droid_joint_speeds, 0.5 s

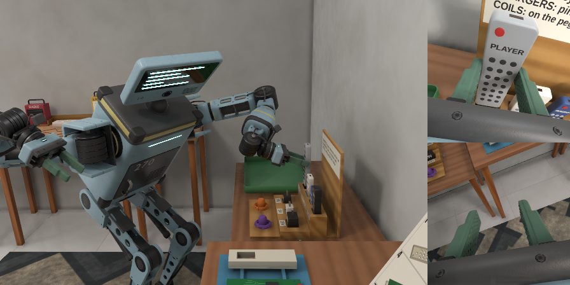R joints 130 131 -57 133 129 -63 -18, 336 -449 320, 73 32 -60, 40 -92 1, 50. L joints 147 38 -118 118 31 -101 -62, 634 275 180, 77 54 -34, 57 -82 0, 42. Torso joints 190. Base. Camera 1185 -879 643, -62 73 -29, 77 63 -5

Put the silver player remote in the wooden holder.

[0.00, 0.00, 0.00, 0.00, 0.00, 0.00, 0.00, 0.54, -0.21, -0.05, -0.08, -0.07, -0.17, 0.01, 0.14, 0.72, 0.000, 0.000, 0.000, 0.000]
